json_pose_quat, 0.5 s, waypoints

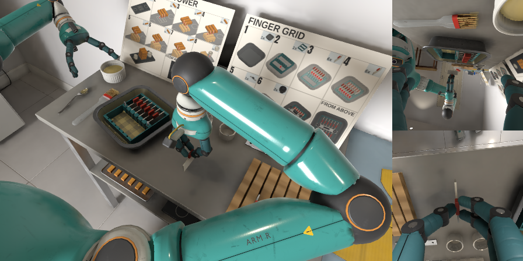R 373 -243 118, 2 0 -100, 29 96 0, 1, tips 0 -10 145, 12 9 147, -12 8 147. L 604 164 123, -41 -77 -49, 89 -44 -6, 126, tips 0 75 146, 12 -73 146, -12 -73 146. Camera 68 -328 594, 61 15 -78, 29 -96 4
{"right": {"position": [0.373, -0.243, 0.118], "rotation": [0.009, 0.144, 0.989, 0.000], "gripper": 0.001, "thumb": [0.000, -0.010, 0.145], "index": [0.012, 0.009, 0.147], "middle": [-0.012, 0.008, 0.147]}, "left": {"position": [0.604, 0.164, 0.123], "rotation": [0.247, 0.725, 0.467, -0.442], "gripper": 0.126, "thumb": [0.000, 0.075, 0.146], "index": [0.012, -0.073, 0.146], "middle": [-0.012, -0.073, 0.146]}}

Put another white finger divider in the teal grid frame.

{"right": {"position": [0.443, -0.075, 0.115], "rotation": [0.041, 0.201, 0.979, 0.006], "gripper": 0.000, "thumb": [0.000, -0.001, 0.140], "index": [0.012, 0.001, 0.144], "middle": [-0.012, 0.000, 0.143]}}
